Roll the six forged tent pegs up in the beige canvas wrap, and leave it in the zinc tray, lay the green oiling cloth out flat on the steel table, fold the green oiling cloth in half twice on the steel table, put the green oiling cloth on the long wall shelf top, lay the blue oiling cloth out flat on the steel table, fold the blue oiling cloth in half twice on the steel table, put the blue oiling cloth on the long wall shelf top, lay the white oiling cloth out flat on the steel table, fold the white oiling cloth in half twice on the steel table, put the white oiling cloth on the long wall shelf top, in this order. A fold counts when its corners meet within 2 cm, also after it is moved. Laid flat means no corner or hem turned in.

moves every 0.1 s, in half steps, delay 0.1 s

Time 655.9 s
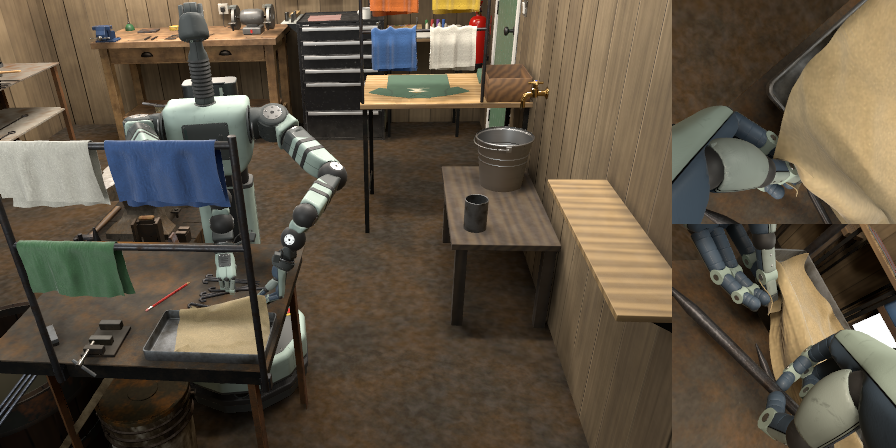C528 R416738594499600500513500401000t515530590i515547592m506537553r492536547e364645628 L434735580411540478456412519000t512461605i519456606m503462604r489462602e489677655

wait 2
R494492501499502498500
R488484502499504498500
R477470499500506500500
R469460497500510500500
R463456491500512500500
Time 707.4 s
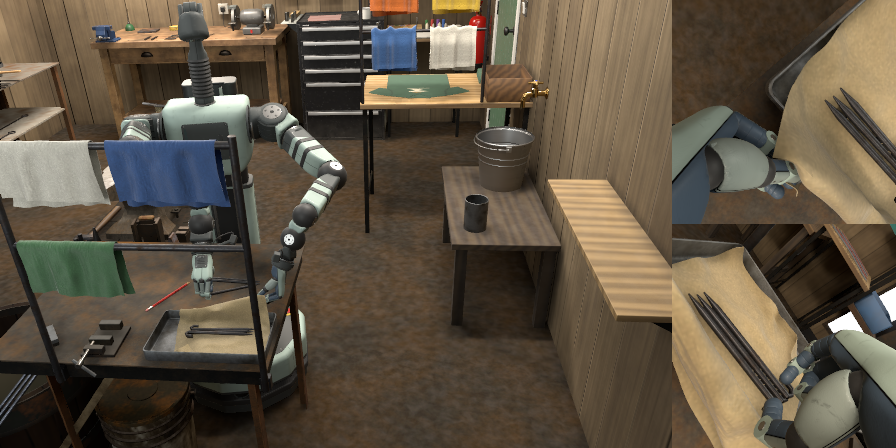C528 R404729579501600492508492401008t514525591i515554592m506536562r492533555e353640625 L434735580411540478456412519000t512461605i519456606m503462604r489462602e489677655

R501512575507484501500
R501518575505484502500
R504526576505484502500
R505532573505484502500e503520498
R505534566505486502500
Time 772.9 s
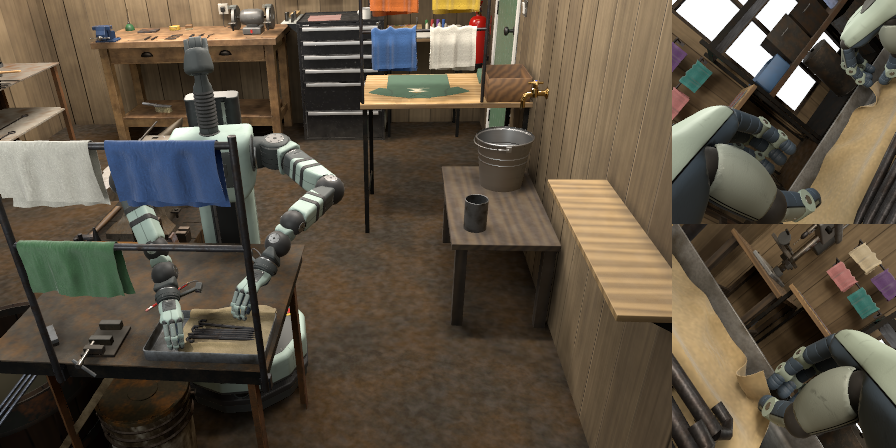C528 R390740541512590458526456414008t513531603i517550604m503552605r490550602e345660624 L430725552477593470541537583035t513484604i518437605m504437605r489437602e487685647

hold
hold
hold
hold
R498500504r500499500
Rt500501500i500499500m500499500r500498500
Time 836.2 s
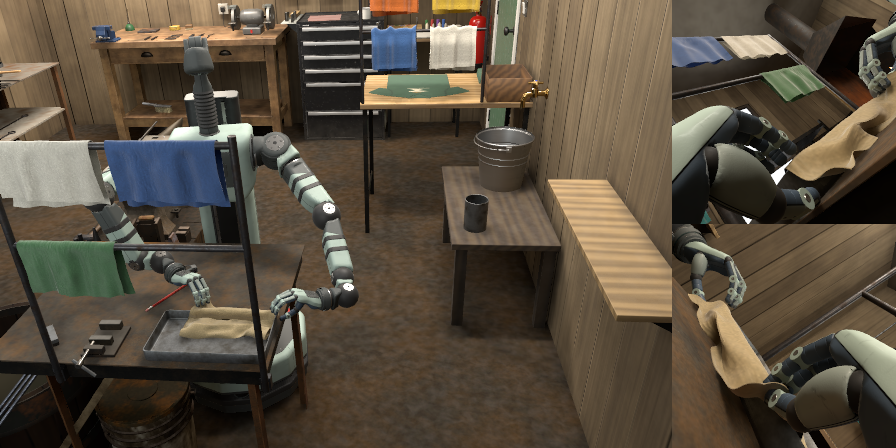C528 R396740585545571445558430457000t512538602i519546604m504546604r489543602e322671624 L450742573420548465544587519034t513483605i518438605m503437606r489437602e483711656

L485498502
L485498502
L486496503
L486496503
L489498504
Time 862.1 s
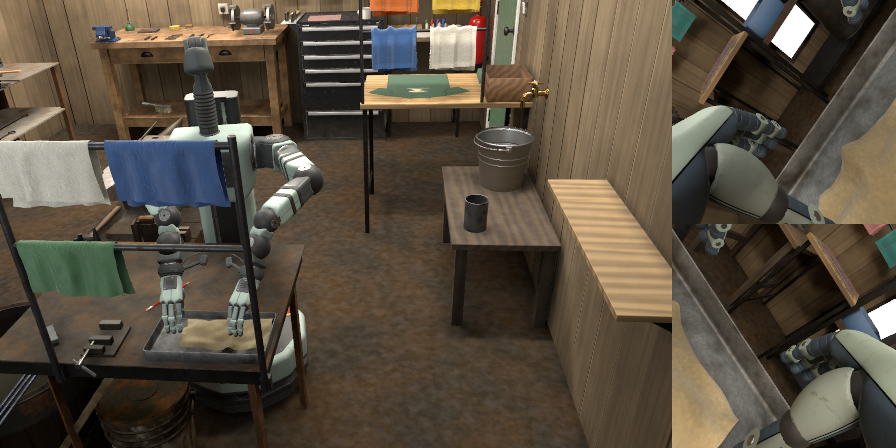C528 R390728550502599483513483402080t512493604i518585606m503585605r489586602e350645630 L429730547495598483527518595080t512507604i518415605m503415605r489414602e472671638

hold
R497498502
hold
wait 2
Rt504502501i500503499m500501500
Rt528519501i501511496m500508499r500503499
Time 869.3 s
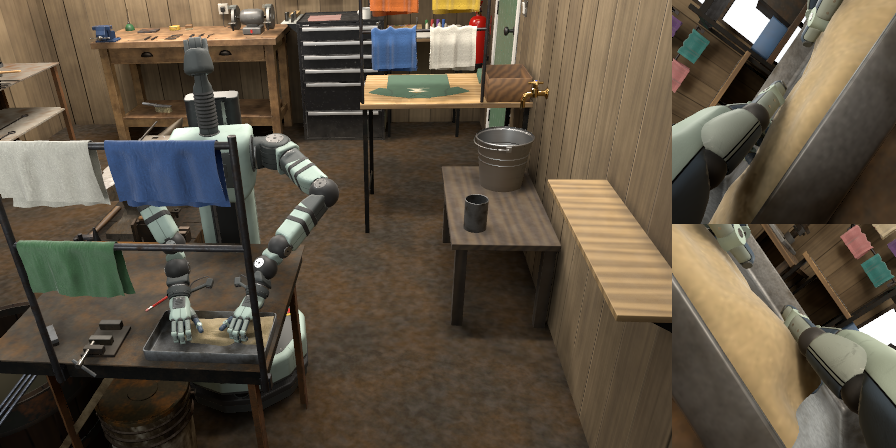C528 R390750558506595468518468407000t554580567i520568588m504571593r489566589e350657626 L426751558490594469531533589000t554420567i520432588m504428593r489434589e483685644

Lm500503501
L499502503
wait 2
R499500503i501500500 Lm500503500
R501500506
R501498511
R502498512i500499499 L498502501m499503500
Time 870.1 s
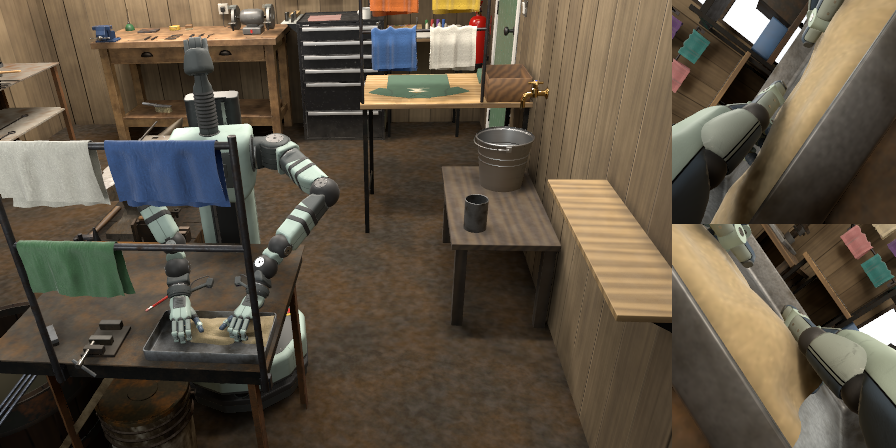C528 R390750558506595468518468407000t554580567i519568589m504571593r489566589e350657626 L426751558490594469531533589000t554420567i520432588m504429593r489434589e483685645

R502498512
R500498509
R500498504 L499502498
R500498500 L500502496
R498498492t501500500 L499502489m500501501
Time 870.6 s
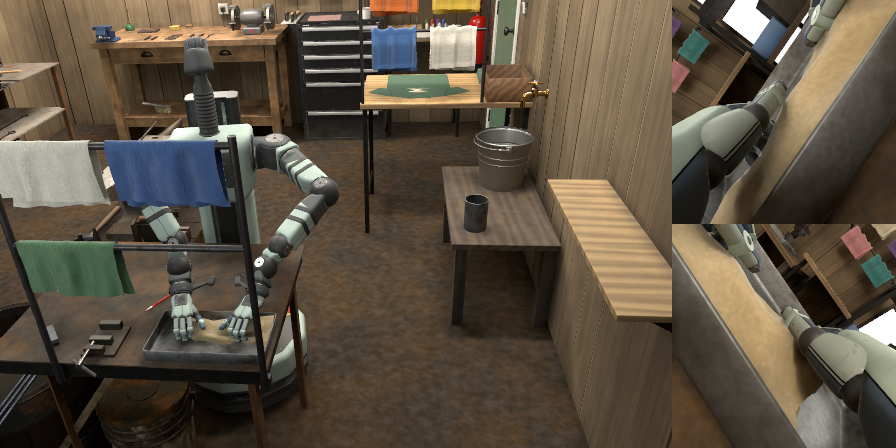C528 R391750561506595468518468407000t554580567i519567588m504571593r489566589e351656626 L426751558490594469531533589000t554420567i520432588m504431593r489434589e483685644

R496500484 L497502483e484510493
R494500478 L495502480m500499501
R493498476 L497502479
R493496476t499500500 L496500481m501498501
R493494479 L498494488m501498502
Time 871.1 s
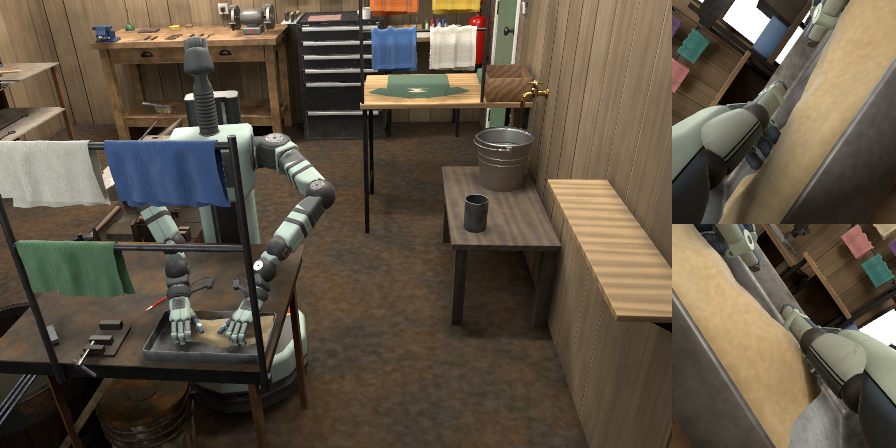C528 R390750555506595468518468407000t555580567i519567588m504571593r489566589e350658626 L425751553489594469531533589000t554420567i520432588m504431593r489434589e479686642

R494490481 L495486491
R495486482 L494478494
R494482485 L494474494m500500499
R492482491 L496476493
R492482493498498501500 L496480493498498501500
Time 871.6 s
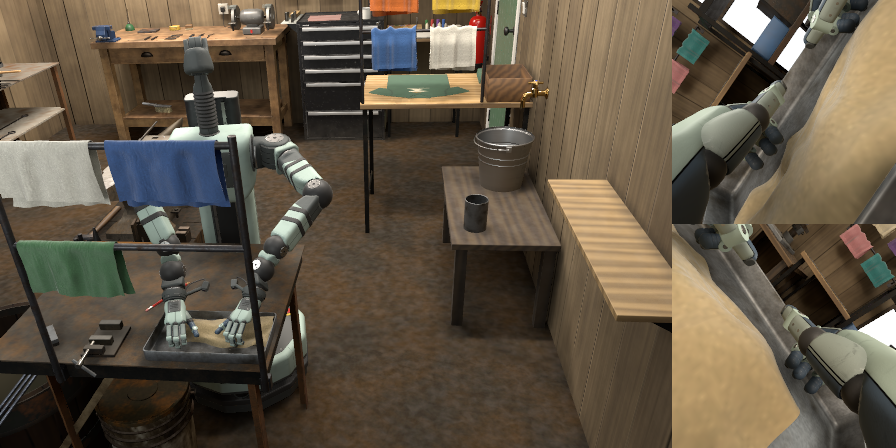C528 R388748550506595468518468407000t554580567i519567588m504571593r489566589e350658626 L425747551490595469531532589000t554420567i520432588m505429594r489434589e478684641

R491482496 L497482495497496502500
R492480498499496498500 L497484495
R490478499499496498500 L496484493496498500500
R487478498 L496486493496496500500
R488478500498498501500 L497488495497496502500
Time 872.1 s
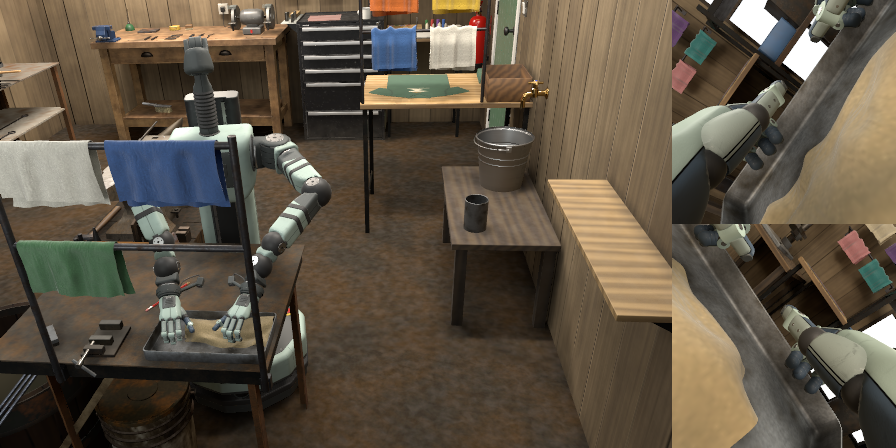C528 R386742549507594468520467408000t554580567i519567588m504571593r489566589e347654626 L424743548490594466529535589000t554420567i520432588m505429593r489434589e477683640

R489478501498496501500 L499488494497496502500
R489482501 L497490495
R491486500499498498500 L496494498
R495492503 L497496499
hold
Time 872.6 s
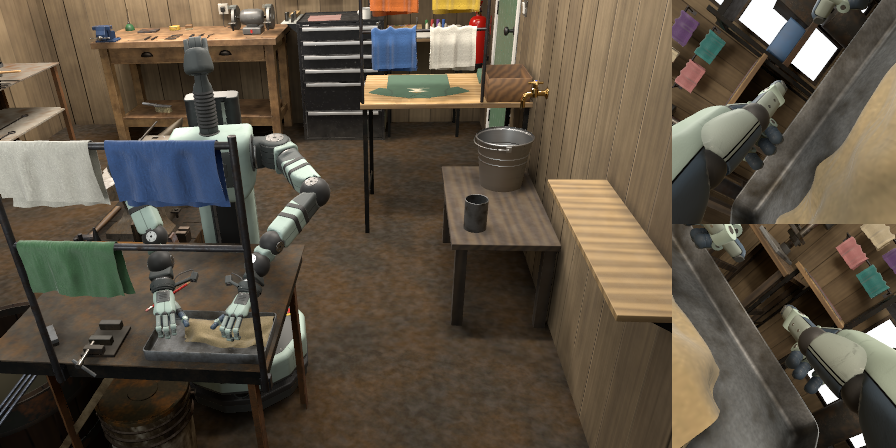C528 R384738548508594467522466409000t554580567i519567588m504571593r489566589e345651627 L424741547489593465526537589000t554420567i520432588m505429593r489434589e476682640

R501496502
hold
hold
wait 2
R496496505500498500500 L498500501500498500500
R492492507500496500500 L497502502
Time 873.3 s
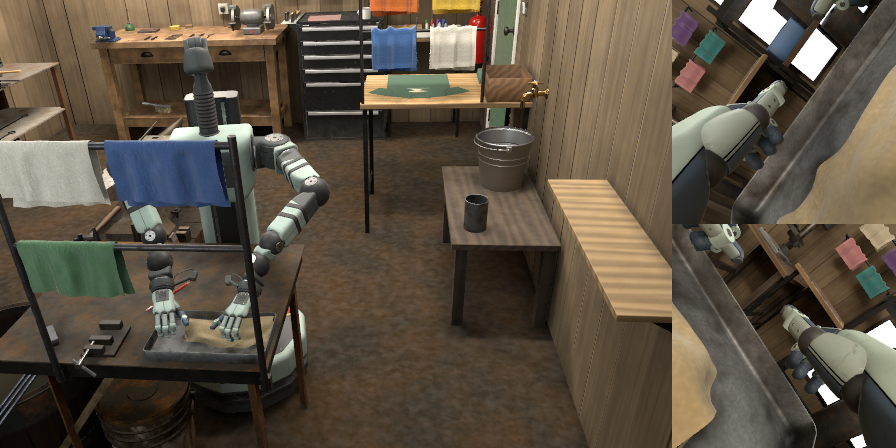C528 R384738548508594467522466409000t554580567i519567588m504571593r489566589e344650627 L423741546489593465526537589000t554420567i520432588m505429593r489434589e476682640

R490482510497494499500 L492504502500496500500
R486476515497490499500 L488506502500494500500
R481474522497488499500 L485508502500492500500
R480474525496486498500 L485510502502492499500
R480480530496486498500 L488512502502492499500
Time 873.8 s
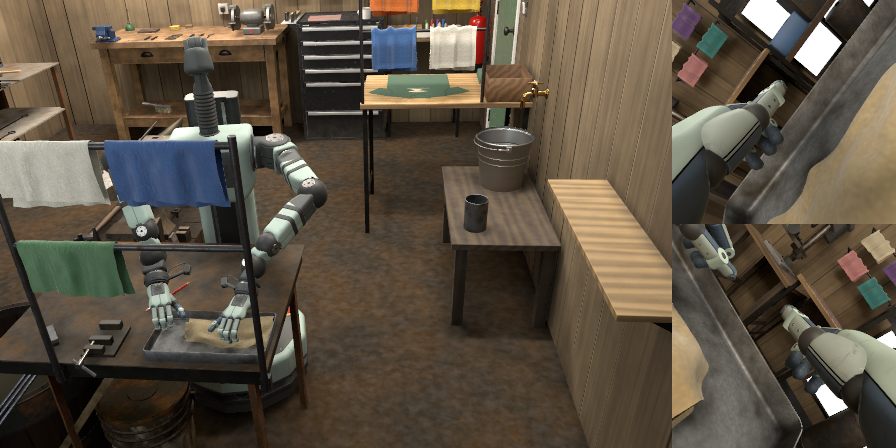C528 R381733552511593466529464411000t554580567i519567588m504571593r489566589e340645629 L421742546491593464522537590000t554420567i520432588m505429593r489434589e474683639

R481486531496484498500 L492512502502492499500
R481490536496484498500e461490504 L493512504502494499500
R481492540495482496500e461494504 L495512503502494499500e487516498
R483496544495482496500e465498504 L496512505
R485496543494482497500 L497512506500496500500
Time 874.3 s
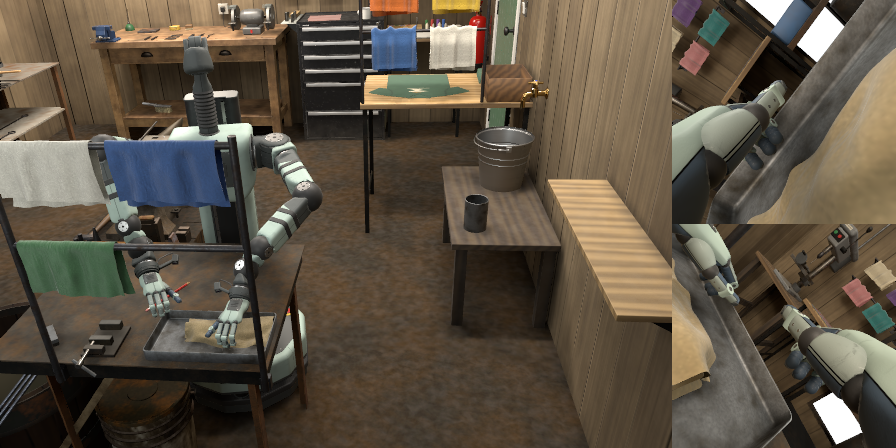C528 R376730560518592464540460418000t554580567i519567588m504571593r489566589e331640631 L419746546494594466516535592000t554420567i520432588m505429593r489434589e471686638

R488496539495482498500 L498508505500496500500
R488498536496484498500 L498508508502496499500
R488500532498488497500 L500506509
R491500528498490497500 L501506513
R494498526496490498500 L503506517
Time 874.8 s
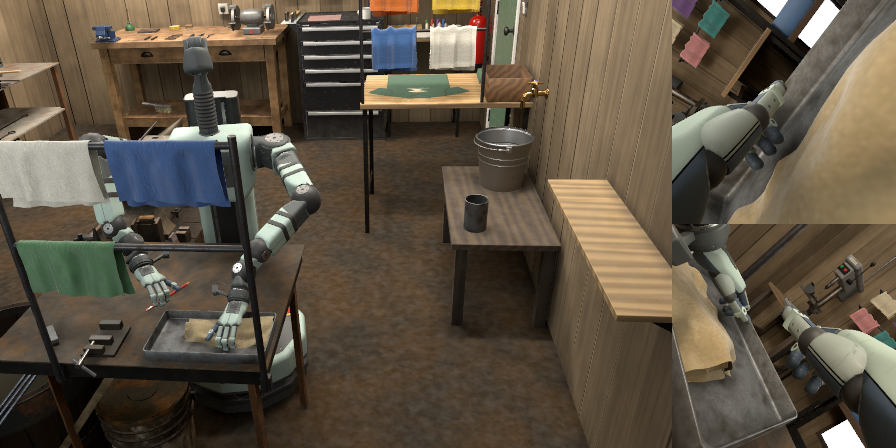C528 R373730570526590464551456427000t554580567i519567588m504571593r489566589e322639633 L419749548495594466514534593000t554420567i520432588m505429593r489434589e470688638

R495498524497490499500 L502504520
R494500517499492498500 L502502520
R497500511499492498500 L504502519
R498500505 L503502517
R499498503 L501500518
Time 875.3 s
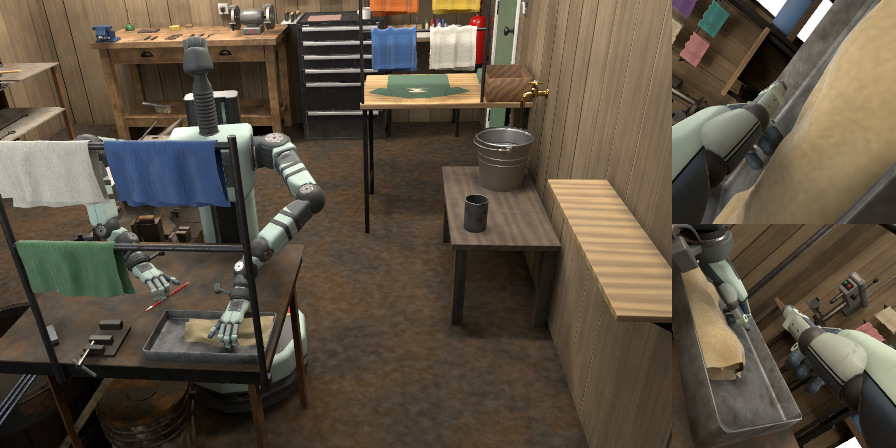C528 R372730575530589464556453432000t554580567i519567588m504571593r489566589e319640633 L419750553495594466514534593000t554420567i520432588m505429593r489434589e474688640

L502500520
L502498520
L501498518
L503498517
L503500517m499500500
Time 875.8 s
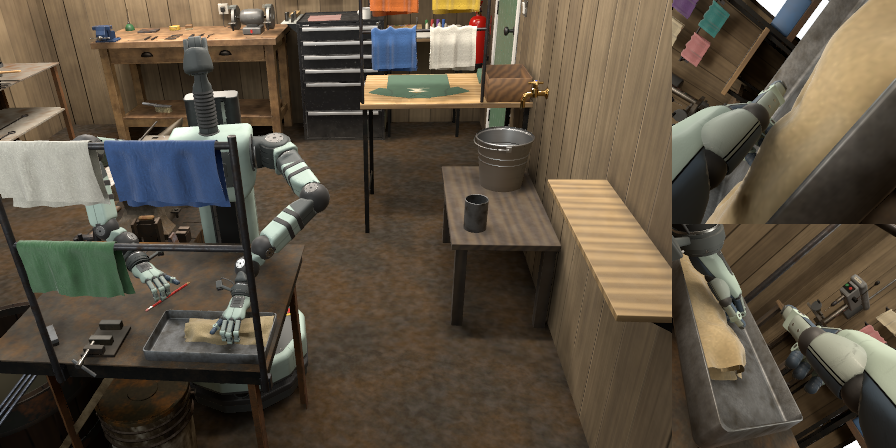C528 R372729575530589464556454432000t554580567i519567588m504571593r489566589e319640633 L420751557495594466514534593000t554420567i520432588m505429593r489434589e477687641

L501500518
L501500518m499501500
L502500515
L501500511
L499500507m500502500
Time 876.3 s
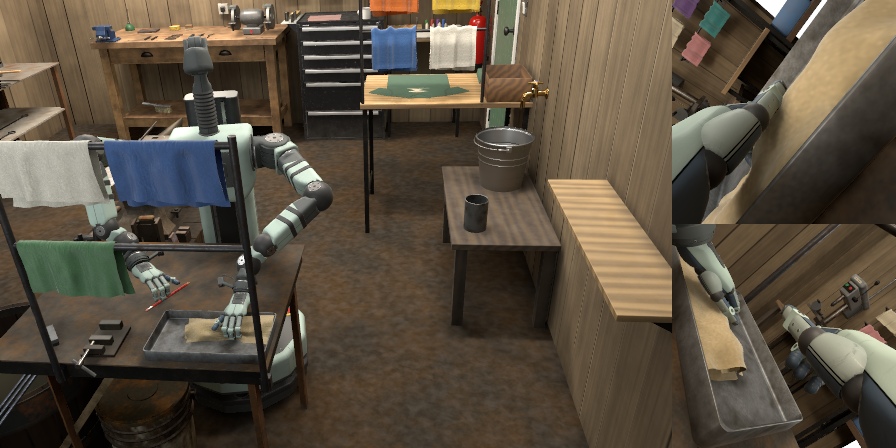C528 R372729575530589464556454432000t554580567i519567588m504571593r489566589e319640633 L420751561495594466513534593000t554420567i520432588m503429593r489434589e479687642

L500500504
Lm501502500r501501500
Lr500501500
hold
Lm500501500
Li499501500
R501500502
R504500502
hold
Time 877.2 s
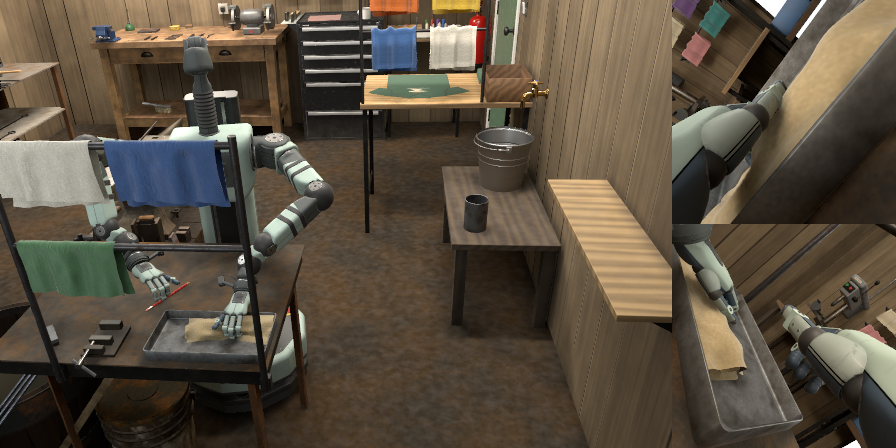C528 R372730575530589464556454432000t554580567i519567588m504571593r489566589e319640633 L420751561495594466514534593000t554420567i519432588m504430593r489435589e479687642

hold
Lm500500501
Li501501500
hold
L500500504
L499500507
L499500510i500501499e505508504
L500500512
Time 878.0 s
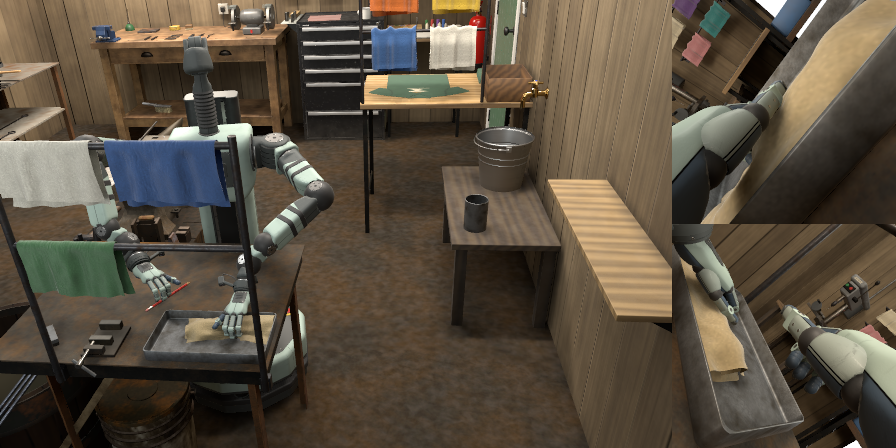C528 R372730575530589464556454432000t554580567i519567588m504571593r489566589e319640633 L420751562495594466513534593000t554420567i520433588m504429594r489435589e480687643

L501500513m500501500
L500500512
L499500510
hold
Lm500501500
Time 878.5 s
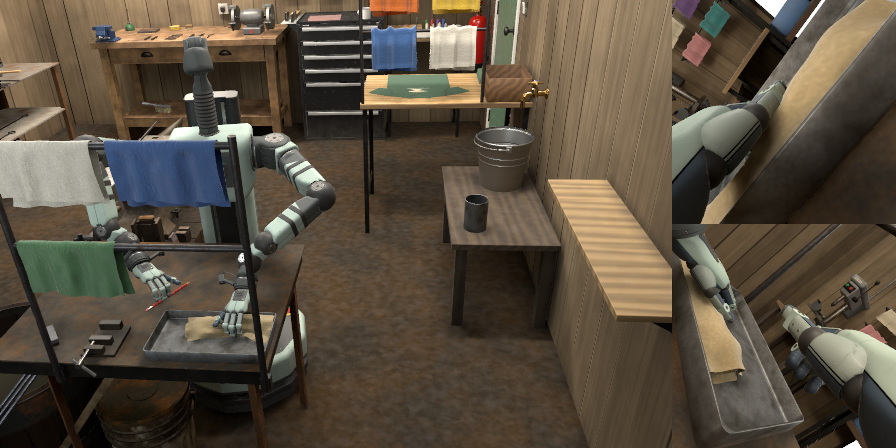C528 R372730575530589464556454432000t554580567i519567588m504571593r489566589e319640633 L420751564495594466513534593000t554420567i520432588m504429593r489435589e481688643

Li499501500
hold
hold
L499498503
L497500502
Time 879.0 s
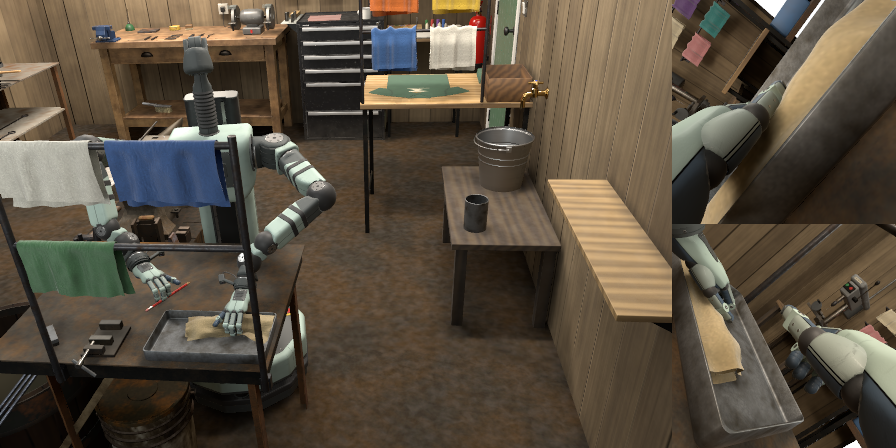C528 R372730575530589464556454432000t554580567i519567588m504571593r489566589e319640633 L420751564495594467514534593000t554420567i519432588m504429593r489435589e481688643

L492500502i500502500
L488500502m500501500
L485498502i501502500
L484498500
L482500501
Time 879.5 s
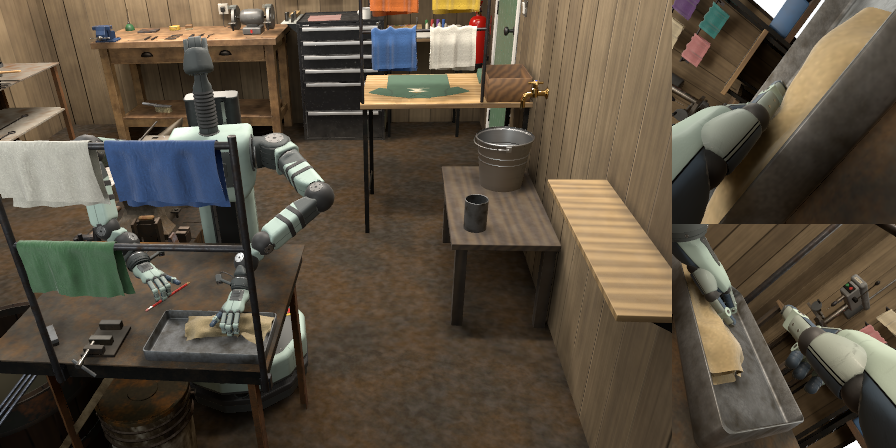C528 R372730575530589464556454432000t554580567i519567588m504571593r489566589e319640633 L417751564495594467513534593000t554420567i519433588m504430593r489435589e479688642

L480500502
L482500501m500499500
L482500501
L482498501r500499500
L482498501
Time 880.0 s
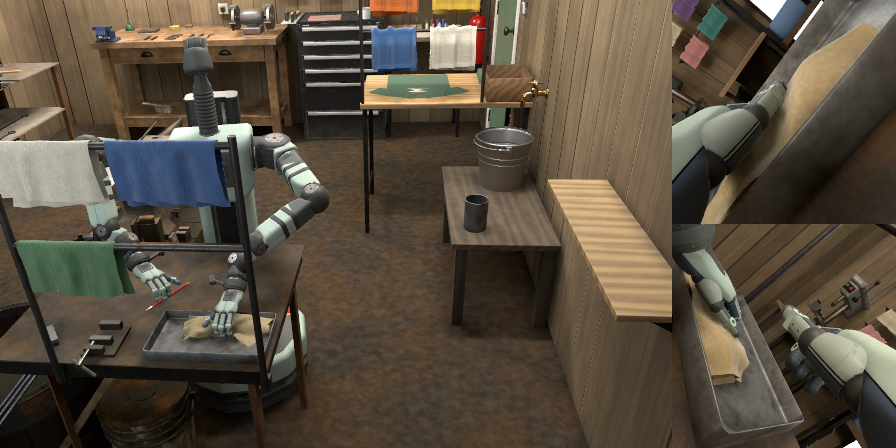C528 R372730575530589464556454432000t554580567i519567588m504571593r489566589e319640633 L412751564495594467513534593000t554420567i520433588m504429593r489435589e475688640

L482498501i500500501
L482498501
L484498500
L484498500
L484498500i500500499
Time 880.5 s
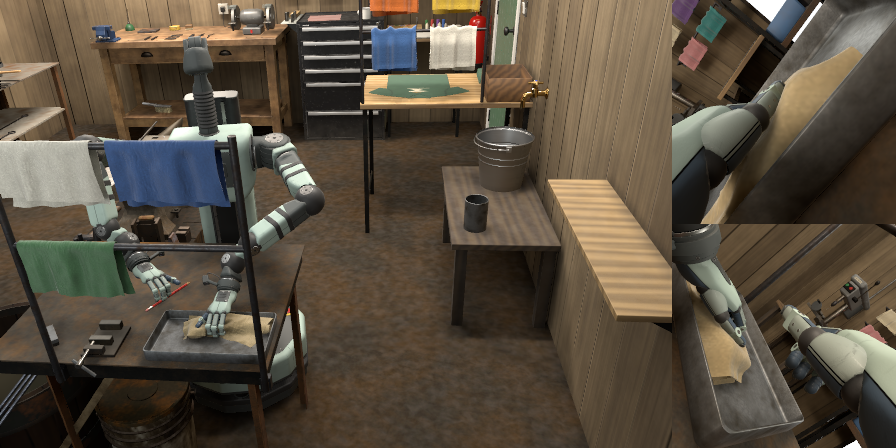C528 R372730575530589464556454432000t554580567i519567588m504571593r489566589e319640633 L408751564495594467513534593000t554419567i520433589m504429593r489434589e472689639

L487498501e489508497
L491498500e493510499
hold
hold
L499498503
hold
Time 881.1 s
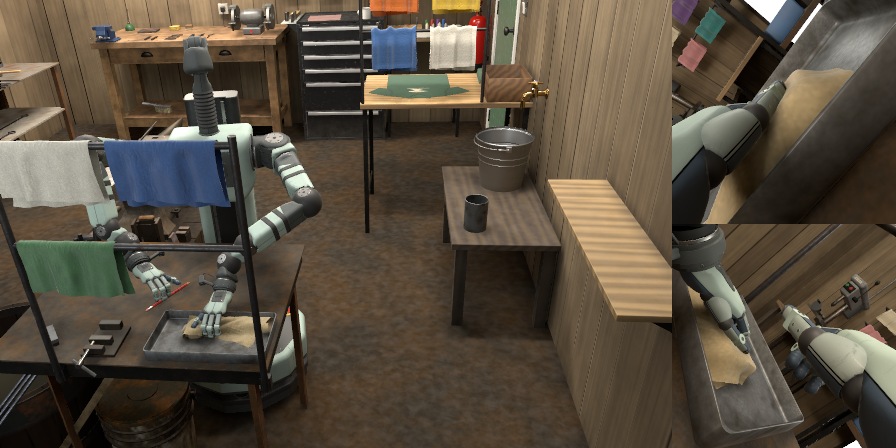C528 R372730575530589464556454432000t554580567i519567588m504571593r489566589e319640633 L406751563495594467513534593000t554419567i520433588m504429593r489434589e470690639

hold
hold
L504498502
L508498502
L512498505i499500500
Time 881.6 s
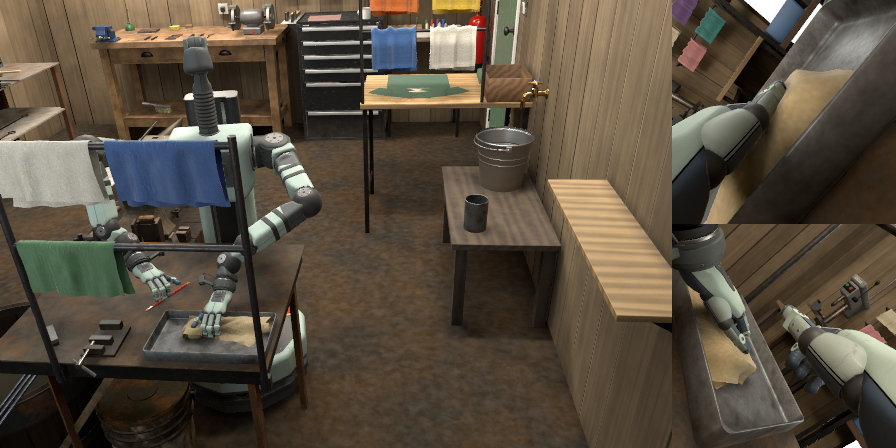C528 R372730575530589464556454432000t554580567i519567588m504571593r489566589e319640633 L406751563495594467513534593000t554419567i520433588m504429593r489434589e470690639

L516500505
L518500504
L520498503
L519498505i501500500
L519498505
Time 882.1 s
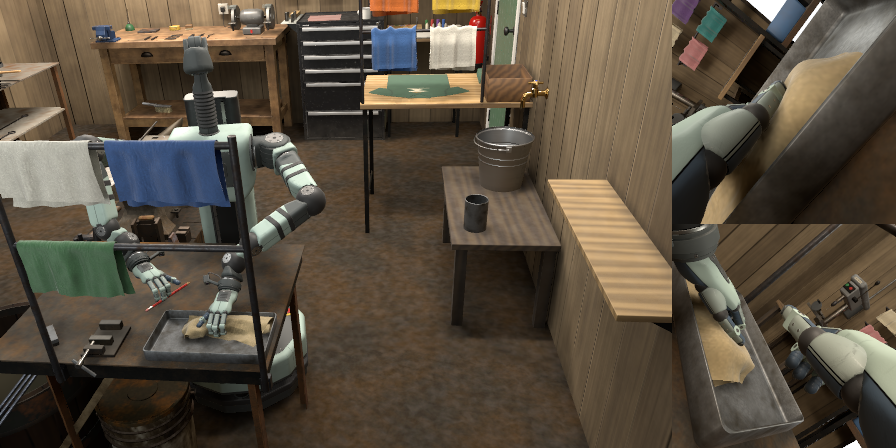C528 R372730575530589464556454432000t554580567i519567588m504571593r489566589e319640633 L410751564495594467513534593000t554419567i519432588m504429593r489434589e474689640

L518498504
L520498503
L520500503i500501500
L518500504
L517498502
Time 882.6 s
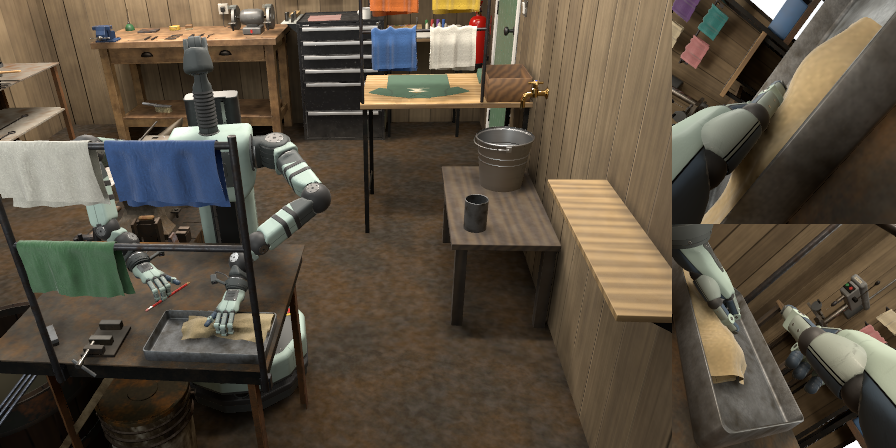C528 R372730575530589464556454432000t554580567i519567588m504571593r489566589e319640633 L415751564495594467514534593000t554419567i520432588m504429593r489434589e477688642

L517498502
L513498502i500501500
L508498502i500501500
L506498503
L504500502
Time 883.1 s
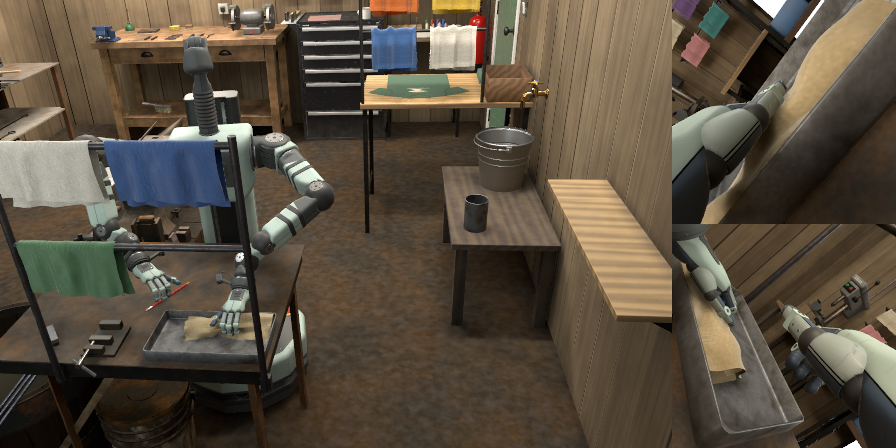C528 R372730575530589464556454432000t554580567i519567588m504571593r489566589e319640633 L418751564495594467514534593000t554419567i520432588m504429593r489434589e480687643

hold
Li499502500
hold
L501498502
Li500501499
L500498500
L500498496
L500498488
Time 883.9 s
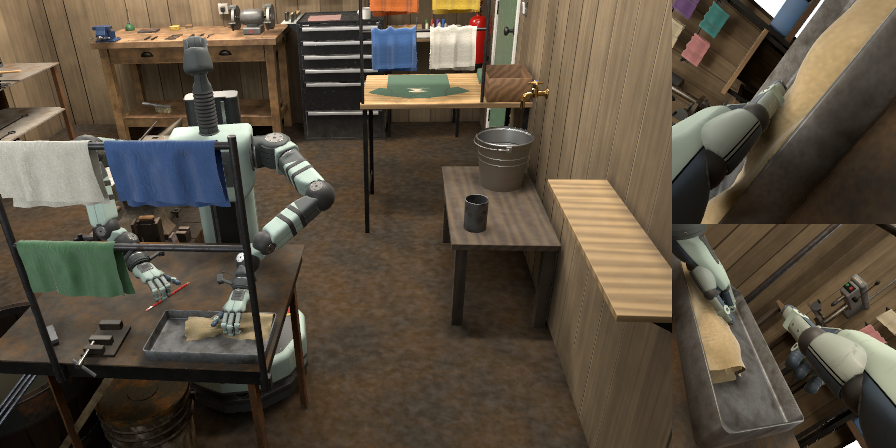C528 R372730575530589464556454432000t554580567i519567588m504571593r489566589e319640633 L419751564495594467514534593000t554419567i519433588m504429593r489434589e480687643

L501496481
L501494474i500499501
L502492471e484508493
L505488472e487504493
L508482473
